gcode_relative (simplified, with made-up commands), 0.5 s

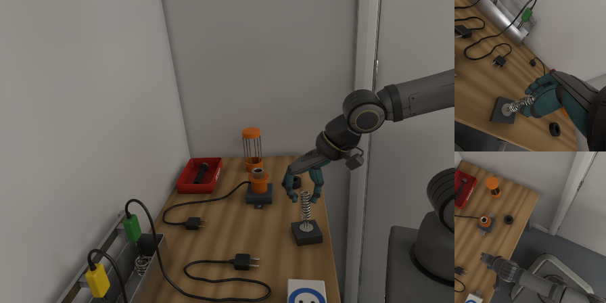R 349 88 107, 0 0 -100, 99 10 0, 26, tips 13 21 105, 18 58 106, 4 60 105. Base. Camera 200 674 512, 43 -79 -43, -90 -43 -12

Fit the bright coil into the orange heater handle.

G91 G1 X-0.1 Y-0.3 Z-6.6 A0.0 B0.0 C0.0 S0.8
M100 (thumb) 0.2 2.6 -0.8
M100 (index) 0.1 -4.9 -0.7
M100 (middle) -0.1 -8.4 -0.9
